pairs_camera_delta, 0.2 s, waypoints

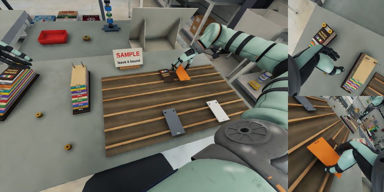R 198 -146 569, -9 54 84, -96 16 -21, 53, tips 15 5 104, 18 72 106, 3 71 106. L -417 -121 367, 65 33 68, 76 -29 -58, 30, tips 13 -18 104, 20 -60 106, 5 -61 105. Base. Head -26 46. Camera 428, 9 -54 -84

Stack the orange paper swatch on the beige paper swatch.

R: position x=-38 y=-5 z=-18 rotation rx=+0.0 ry=-0.3 rz=-0.4 grip=-14 thumb thumb_x=+0 thumb_y=+11 thumb_z=+0 index index_x=+0 index_y=-4 index_z=+0 middle middle_x=+0 middle_y=-7 middle_z=-1 | L: position x=+0 y=+0 z=+0 rotation rx=+0.0 ry=+0.1 rz=+0.0 grip=+1 thumb thumb_x=+0 thumb_y=+1 thumb_z=+0 index index_x=+0 index_y=+0 index_z=+0 middle middle_x=+0 middle_y=+0 middle_z=+0 | base forward=+0 left=+0 turn_left=+0.0
